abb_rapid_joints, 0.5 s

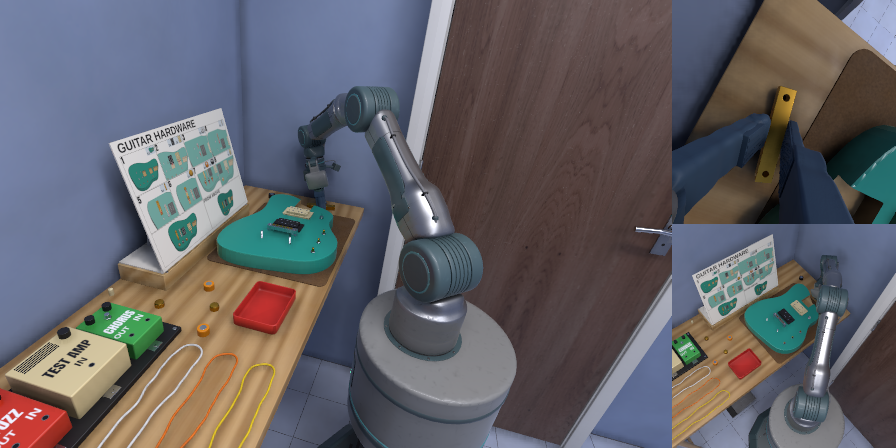R joints 44 48 72 -8 71 -60, 459 -455 12, -23 5 -97, -32 94 13, 17. Torso joints 99. Base. Camera 58 655 575, 26 -84 -47, -94 -34 9
MoveAbsJ [43.9,48.4,72.2,-7.5,71.3,-60.1], vmax, fine, tool0;
g_MoveTo 16.9;
Set_torso [98.5];
Set_base [0.0,0.0,0.0];

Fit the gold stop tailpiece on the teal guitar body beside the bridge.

MoveAbsJ [43.4,37.8,82.7,-5.5,63.5,-44.2], vmax, fine, tool0;
g_MoveTo 0.0;
